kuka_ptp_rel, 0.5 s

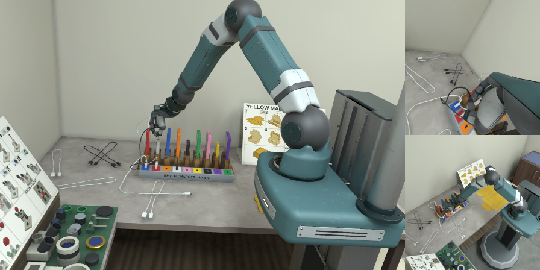R joints 53 41 105 -6 12, 447 -474 213, 14 2 -99, 46 -88 5, 0, tips 18 36 107, 19 55 109, 6 45 63. Torso joints 767. Base. Camera 370 745 707, -8 -93 -37, -99 5 10

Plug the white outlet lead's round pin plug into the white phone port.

PTP_REL {A1 6.02, A2 10.05, A3 -15.97, A4 4.76, A5 4.89}
GRIP(0.4)
